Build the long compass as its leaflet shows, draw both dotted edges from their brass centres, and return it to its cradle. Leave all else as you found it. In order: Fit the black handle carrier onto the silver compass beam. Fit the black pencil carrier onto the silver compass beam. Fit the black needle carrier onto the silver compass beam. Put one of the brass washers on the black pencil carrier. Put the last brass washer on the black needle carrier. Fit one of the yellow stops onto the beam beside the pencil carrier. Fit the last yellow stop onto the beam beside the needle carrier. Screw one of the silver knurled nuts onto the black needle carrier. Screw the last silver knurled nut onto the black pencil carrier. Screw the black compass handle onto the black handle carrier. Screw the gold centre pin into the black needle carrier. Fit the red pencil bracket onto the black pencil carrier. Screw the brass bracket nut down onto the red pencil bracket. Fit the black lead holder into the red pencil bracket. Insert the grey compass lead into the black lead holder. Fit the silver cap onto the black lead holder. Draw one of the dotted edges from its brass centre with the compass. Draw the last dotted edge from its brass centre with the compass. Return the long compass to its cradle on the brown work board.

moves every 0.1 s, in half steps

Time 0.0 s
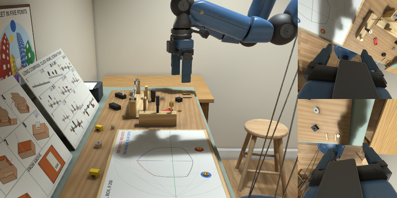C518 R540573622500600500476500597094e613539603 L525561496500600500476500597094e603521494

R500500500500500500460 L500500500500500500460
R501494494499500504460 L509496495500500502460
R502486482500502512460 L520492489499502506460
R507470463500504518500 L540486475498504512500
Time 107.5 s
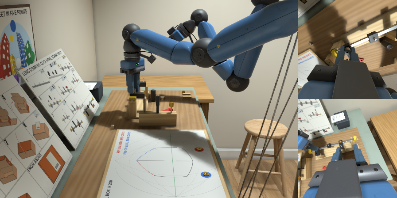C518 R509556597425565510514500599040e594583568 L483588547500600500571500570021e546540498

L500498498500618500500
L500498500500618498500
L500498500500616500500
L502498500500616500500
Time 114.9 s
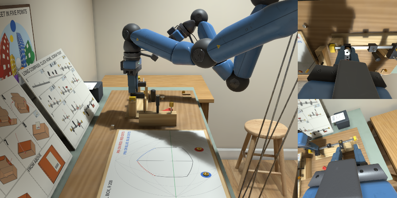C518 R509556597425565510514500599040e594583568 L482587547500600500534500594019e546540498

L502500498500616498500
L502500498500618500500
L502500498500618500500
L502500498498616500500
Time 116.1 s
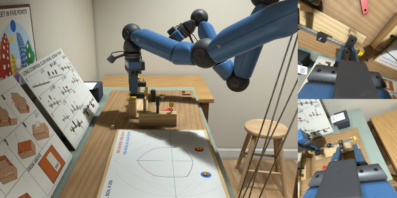C518 R509556597425565510514500599040e594583568 L483588546500600500513500401019e546540498

L500500500500618500500
L500500500500590500500
L500500500500542500500
hold
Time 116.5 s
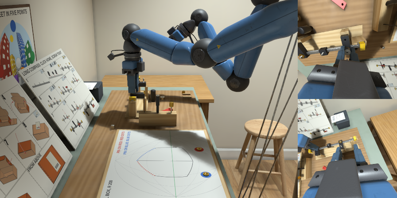C518 R509556597425565510514500599040e594583568 L483588546500600500462500408019e546540498

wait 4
L500502502
hold
hold
L502502500500500500510
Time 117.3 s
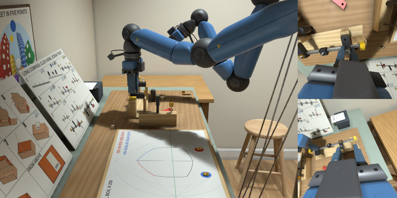C518 R509556597425565510514500599040e594583568 L483588546500600500462500408019e545540498

L502502500500500500508
hold
hold
L500498500500492500500
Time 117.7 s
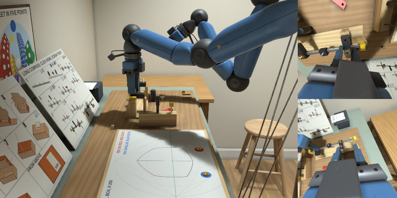C518 R509556597425565510514500599040e594583568 L483588547500600500462500408029e546540498

L500498500500452500500
L500498500500410500500
L500498500500392500500
L500500500500388500500
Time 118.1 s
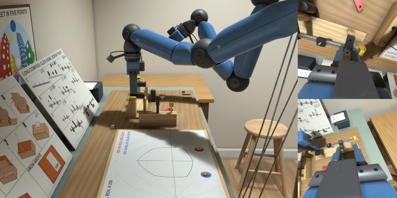C518 R509556597425565510514500599040e594583568 L483588547500600500517500401027e546540498

L500500500500386500500
L500500500500386500500
L500498498498388500500
L500498498498388500500
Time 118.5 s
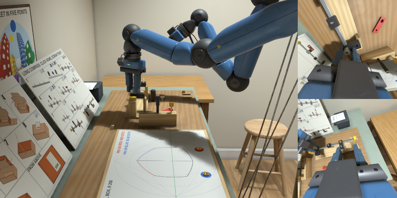C518 R509556597425565510514500599040e594583568 L483588546500600500586500449027e546540498

L500500500500386500500
L500500500500386500500
L500500500500388500500
L500498500500388500500
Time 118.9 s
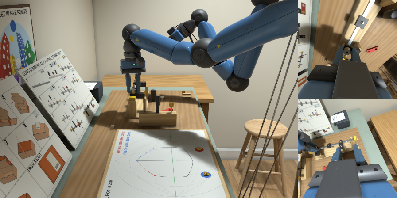C518 R509556597425565510514500599040e594583568 L483588547500600500595500532027e546540498

L502500500500386500500
L502500500500386500500
L500500500500388500500
L500498500500388500500
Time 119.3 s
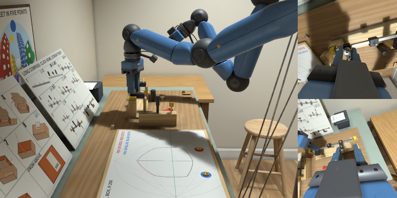C518 R509556597425565510514500599040e594583568 L483588547500600500537500593027e546540498

L500498500500386500500
L500500500500386500500
L500500500500386500500
L500500498500386500500
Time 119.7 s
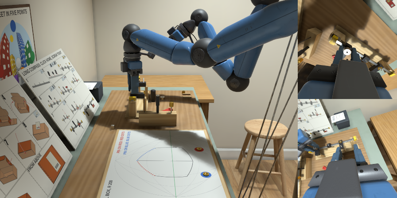C518 R509556597425565510514500599040e594583568 L483588547500600500454500589027e546540498

L500500498500388500500
L502500500500388500500
L502498500500386500500
L500498500500394500473
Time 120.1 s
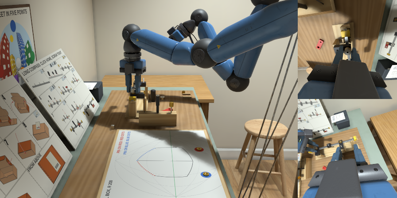C518 R509556597425565510514500599040e594583568 L483588546500600500403500522027e546540498

L500500500500434500500
hold
hold
L500498500
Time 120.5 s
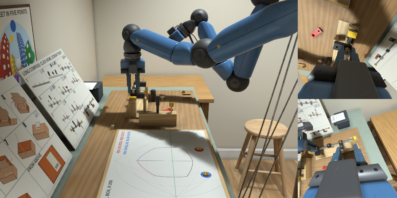C518 R509556597425565510514500599040e594583568 L483588546500600500400500493021e546540498

hold
L500498500500508500500
L500498500500548500500
L500498500500590500500
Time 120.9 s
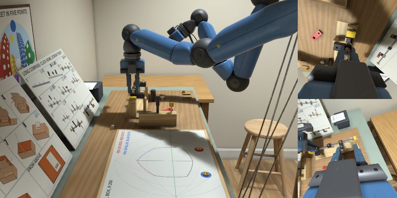C518 R509556597425565510514500599040e594583568 L483588546500600500400500509021e545540498

L502498500500608500500
L502498500500612500500
L500498500502614500500
L500498500502614498500
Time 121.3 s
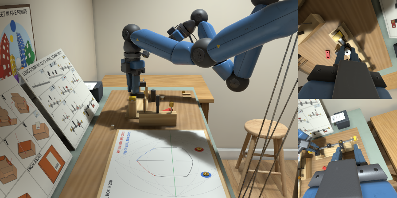C518 R509556597425565510514500599040e594583568 L483588547500600500441500581021e546540498

L500498500500612500500
L502498500500612500500
L502500500502614498500
L500498498502614498500
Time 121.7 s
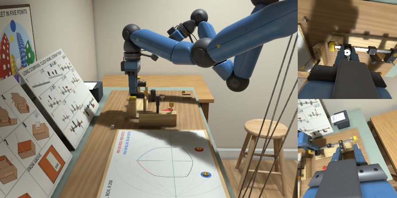C518 R509556597425565510514500599040e594583568 L483588547500600499522501597021e546540499

L502498498500614500500
L502498500502614500500
L502498502502614500500
L502498500500612500500
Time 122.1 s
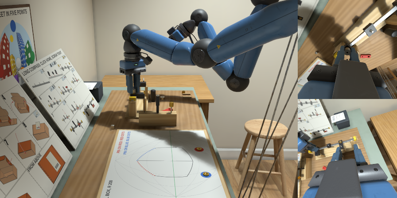C518 R509556597425565510514500599040e594583568 L483588546500600500589500546021e546540498

L502498500500612500500
L500498500500614498500
L500498500500614498500
L502498500500614500500
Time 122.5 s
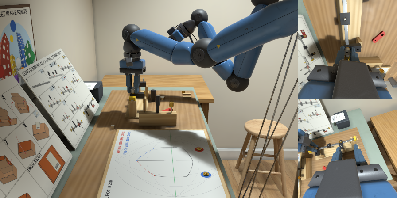C518 R509556597425565510514500599040e594583568 L482588546500600500593500463021e545540498

L502498500500614500500
L502498500500614500500
L500498500500614500500
L500498500500614500500
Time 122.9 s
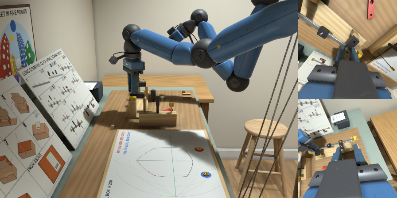C518 R509556597425565510514500599040e594583568 L483588547500600500533500406021e546540498

L502498500500614500500
L502498500500608500500
L502500500500568498500
L502498500500524498500
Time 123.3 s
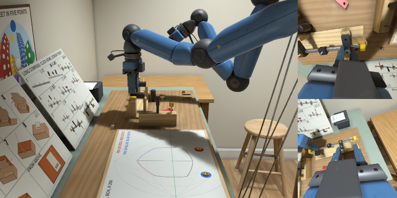C518 R509556597425565510514500599040e594583568 L483588547500600500464500407021e546540498

hold
L502498500500502500500
hold
hold
L500498500500502500513
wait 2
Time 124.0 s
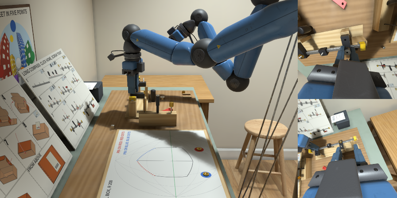C518 R509556597425565510514500599040e594583568 L483588547500600500462500408021e546540498

hold
hold
hold
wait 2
R500496500 L500498498
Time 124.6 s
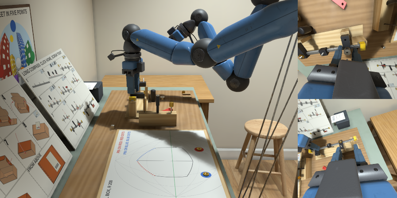C518 R509556597425565510514500599040e594583568 L483588547500600500461500408034e546540498

R500486500e498488500 L502488498e500490500
R500474500e500474498 L502474500e500474500
R500462500e500462498 L500462500e500462500
R502454500e496458501 L500454500e500458500
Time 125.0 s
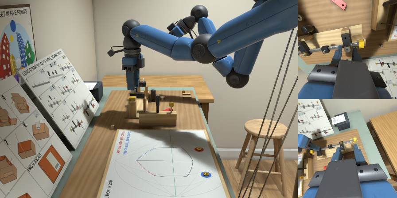C518 R509551597425565510514500599040e594578568 L483583547500600500461500408034e546535498

R502448498e489456505 L500446500e500456502
R500454498e494458503 L500452500e500460500
R500460500e498460500 L502460500e500462500
R500464500e502460498 L502464498e500462500
